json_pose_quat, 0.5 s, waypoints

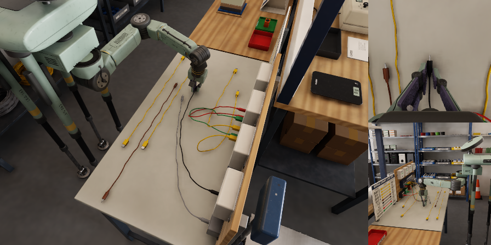R 605 286 826, -10 19 -98, 99 -2 -10, 12. Base. Camera 882 -548 1664, -23 56 -79, 92 38 0
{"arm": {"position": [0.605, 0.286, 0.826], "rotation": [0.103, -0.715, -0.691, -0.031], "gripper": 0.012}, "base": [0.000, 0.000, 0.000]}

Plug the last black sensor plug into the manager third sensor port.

{"arm": {"position": [0.613, 0.259, 0.925], "rotation": [0.095, -0.815, -0.569, -0.051], "gripper": 0.000}}
